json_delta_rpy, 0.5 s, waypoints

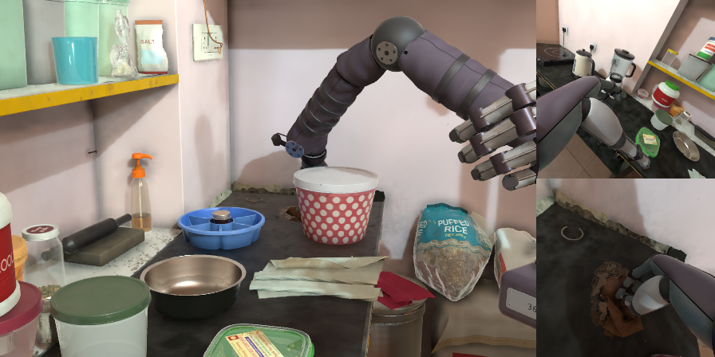R 150 -839 15, 24 -5 -97, -81 -56 -17, 0, tips 13 50 135, 22 47 141, 2 43 139, -12 42 136, -28 45 121. L 565 49 365, 13 -83 -54, -99 -12 -4, 114, tips 15 24 137, 21 -109 141, 4 -109 141, -13 -110 136, -28 -111 118. Camera 995 347 439, -52 -82 -23, -85 53 0

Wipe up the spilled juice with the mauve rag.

{"right": {"position": {"x": -38.8, "y": -24.4, "z": -2.2}, "rotation": {"roll": 0.1, "pitch": 0.0, "yaw": -0.1}, "thumb": {"thumb_x": 5.9, "thumb_y": 24.1, "thumb_z": -14.3}, "index": {"index_x": -3.2, "index_y": -21.0, "index_z": -11.0}, "middle": {"middle_x": 1.9, "middle_y": -7.1, "middle_z": -4.2}, "ring": {"ring_x": -0.2, "ring_y": 0.7, "ring_z": 0.4}, "little": {"little_x": 0.0, "little_y": -0.1, "little_z": 0.0}}, "left": {"position": {"x": 0.0, "y": -0.4, "z": 0.1}, "rotation": {"roll": 0.0, "pitch": -0.1, "yaw": 0.0}}}
